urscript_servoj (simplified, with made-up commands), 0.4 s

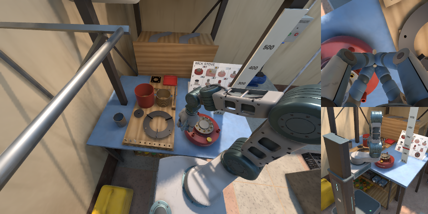R joints 55 -100 -1 131 -1 50 24, 346 59 184, -1 0 -100, 93 38 0, 3, tips 0 -10 157, 11 0 157, 0 11 158, -11 0 157. Torso joints 590. Base. Head 7 53. Camera 14 172 794, 60 7 -79, 12 -99 0
servoj([0.9545, -1.7430, -0.0162, 2.2934, -0.0108, 0.8667, 0.4109])
rq_move(251)
set_thumb([0.000, -0.010, 0.157])
set_index([0.011, 0.000, 0.157])
set_middle([0.000, 0.011, 0.158])
set_ring([-0.011, 0.000, 0.157])
set_torso([0.590])
set_base([0.000, 0.000, 0.0000])
set_head([0.1212, 0.9187])

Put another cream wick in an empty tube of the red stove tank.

servoj([1.1135, -1.5374, -0.0411, 2.3205, 0.0036, 0.8683, 0.1693])
rq_move(255)
set_thumb([0.000, -0.003, 0.153])
set_index([-0.001, 0.000, 0.151])
set_middle([0.000, -0.002, 0.151])
set_ring([0.001, 0.000, 0.151])
